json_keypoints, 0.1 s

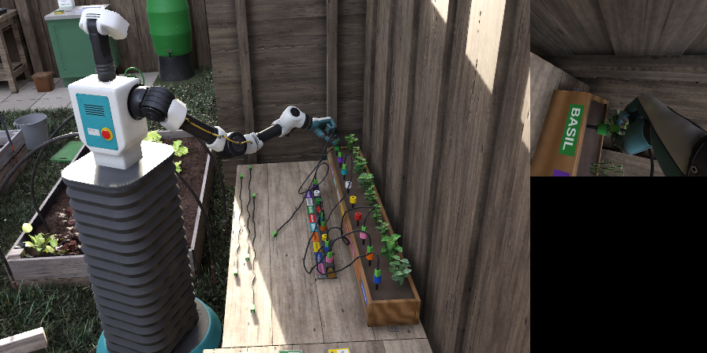R 569 -643 142, -8 -77 -63, 97 -20 11, 6, tips 12 33 124, 15 63 125, 7 45 62, -10 43 56, -22 42 51. Base. Camera -1388 -1251 1066, 80 39 -47, 41 -91 -6
{"arm": {"points": [579.3, -550.4, 218.5, 556.8, -640.2, 141.1, 581.6, -645.2, 143.9], "thumb": [11.9, 33.4, 123.5], "index": [15.3, 62.6, 125.0], "middle": [6.6, 45.2, 62.5], "ring": [-10.4, 43.1, 55.9], "little": [-22.0, 41.6, 50.8]}, "base": [0.0, 0.0, 0.000]}

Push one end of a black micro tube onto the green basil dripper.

{"arm": {"points": [587.0, -554.4, 231.8, 559.5, -642.6, 154.2, 583.3, -647.4, 155.0], "thumb": [12.1, 34.4, 123.2], "index": [15.4, 61.2, 125.0], "middle": [6.6, 45.2, 62.4], "ring": [-10.8, 42.7, 55.5], "little": [-21.5, 41.2, 51.1]}, "base": [0.0, 0.1, 0.000]}
